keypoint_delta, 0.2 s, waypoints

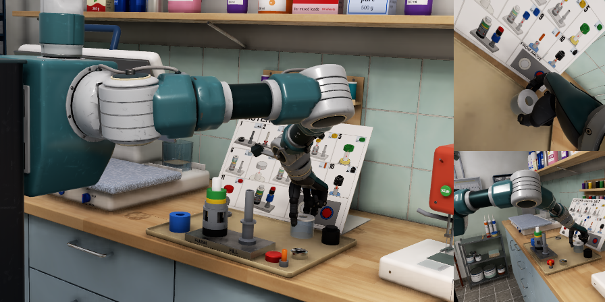R 205 417 1482, 1 100 1, 58 -1 81, 60, tips 15 9 125, 24 83 125, 6 84 125, -10 40 67, -22 39 60. Base. Camera 469, 1 17 99, 100 -4 0

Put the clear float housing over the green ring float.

R500500500505500506496500494t500504500i500495500m500495500r500500500l501500500 B500500500
